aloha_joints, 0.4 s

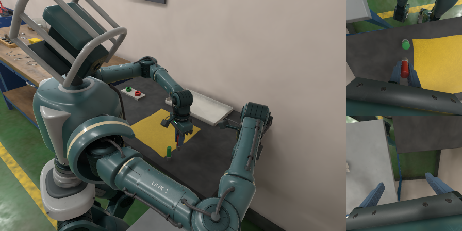R joints 92 68 -76 106 95 -106 99, 419 -346 179, 0 -1 -100, 86 50 -1, 110. L joints 91 7 -92 98 -89 88 -88, 373 -54 83, 0 1 -100, -1 100 1, 17. Torso joints 371. Base. Camera -10 -664 710, 41 72 -57, 88 -47 4
[1.593, 0.118, -1.608, 1.709, -1.549, 1.539, -1.543, 0.16, 1.613, 1.192, -1.327, 1.857, 1.662, -1.847, 1.723, 1.00, 0.371, 0.000, 0.000, 0.000]

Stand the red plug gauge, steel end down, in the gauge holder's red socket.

[1.667, 0.337, -1.522, 1.864, -1.449, 1.624, -1.561, 0.00, 1.613, 1.192, -1.327, 1.857, 1.662, -1.847, 1.723, 1.00, 0.371, 0.000, 0.000, 0.000]
